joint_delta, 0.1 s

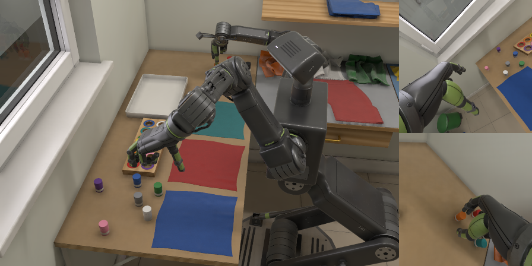R joints 102 86 -95 93 -125 89 -102, 423 -610 90, 1 0 -100, 31 -95 0, 46, tips 15 16 124, 23 77 126, 7 78 125, -10 40 66, -22 39 60. L joints 146 -5 86 82 -109 -98 -79, 349 473 394, 0 0 -100, -100 0 0, 96, tips 15 12 123, 23 -106 124, 6 -106 125, -10 -40 66, -22 -39 60. Torso joints 222. Base. Camera 52 1250 1141, 19 -76 -62, -97 -23 -1

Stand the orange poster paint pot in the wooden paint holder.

R493503502469495482482501t500500500i500500500m500500500r500500500l501500499 L500501500500500500500500t500500500i500500500m500500500r500500500l500500500 B500500500
